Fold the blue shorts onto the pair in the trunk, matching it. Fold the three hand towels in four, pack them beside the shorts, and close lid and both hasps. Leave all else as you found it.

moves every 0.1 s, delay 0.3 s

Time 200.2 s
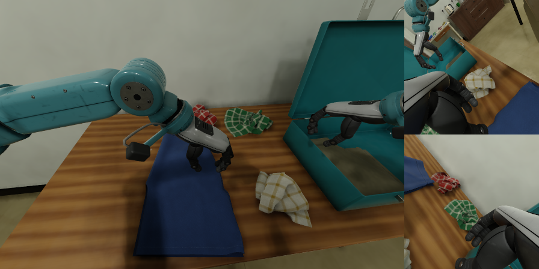C542 R583567324497600508466491594032t515524624i521570625m504571625e634521238 L504569300500600500400500492033t515477624i521429625m504430625e410531285 E491543

hold
hold
E504496
E518482
E533466
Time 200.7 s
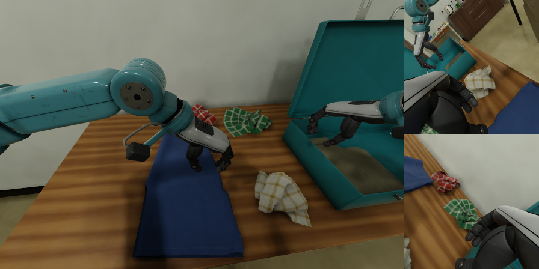C542 R583567324498600508466492594032t515524624i521570625m504571625e634521237 L504569300500600500400500492033t515477624i521429625m504430625e410531286 E491543

E537463
hold
hold
hold
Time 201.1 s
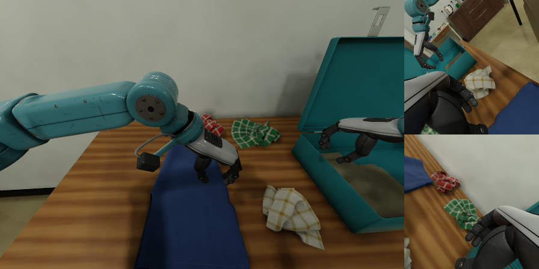C537 R590568315498600508474492596032t515524624i521570625m504571625e634523225 L509571298500600500400500500033t515477624i521429625m504430625e415533292 E496538

hold
hold
hold
hold
R493501506t500495500i500505500m500505500 L492501505500496500500t500504500i500495500m500495500
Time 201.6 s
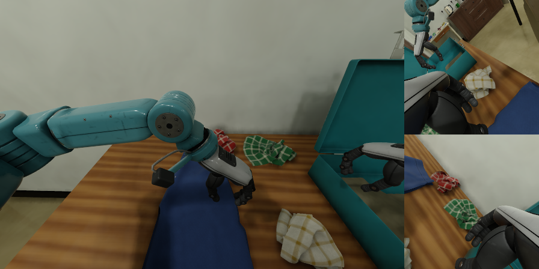C533 R596570308499600508481492598032t515524624i521570625m504571625e633524216 L514572297500600500400500507033t515477624i521429625m504430625e419535297 E500534

R484502513499499500500 L484503511500492500500
R474505520498498500500 L475506519500487500500t500504500
R469507524498498499500 L470507524500484500500
R467508527499498499500 L469508526500483500500
R466508527499498500500 L471509527500483500500
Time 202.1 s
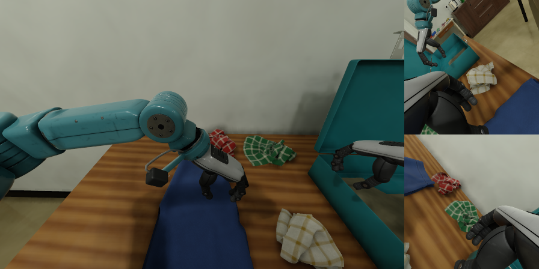C533 R592570312499600507480493598040t515520624i521574625m504575625e635528220 L510573300500600500400500499040t515480624i521425625m504426625e416535296 E500534

R465509527498498500500 L473510529500483500500
R465511527498498499500 L475510530500482500500e484502491
R465512527498497499500 L478511531500482500500e488500493
R465512527 L482511531501483500500
